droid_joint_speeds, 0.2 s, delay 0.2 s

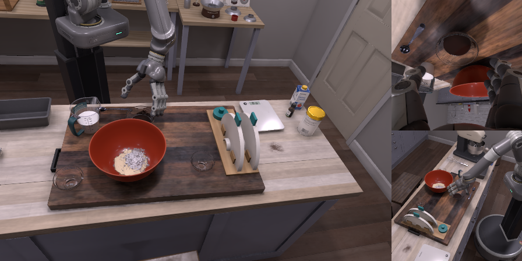R joints -24 31 -21 117 -46 42 12, 562 -86 160, 11 -49 -86, 98 21 0, 146, tips 0 -86 176, 30 83 178, 0 84 178, -30 84 178. Torso joints 862. Base. Camera 1213 -575 852, -41 56 -72, 72 68 12

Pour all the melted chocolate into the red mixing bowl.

[-0.01, 0.12, -0.01, 0.01, -0.01, -0.14, 0.12, 0.04, 0.000, 0.000, 0.000, 0.000, 0.000, 0.000, 0.000, 0.000, 0.000, 0.000, 0.000, 0.000, 0.000, 0.000, 0.000, 0.00]
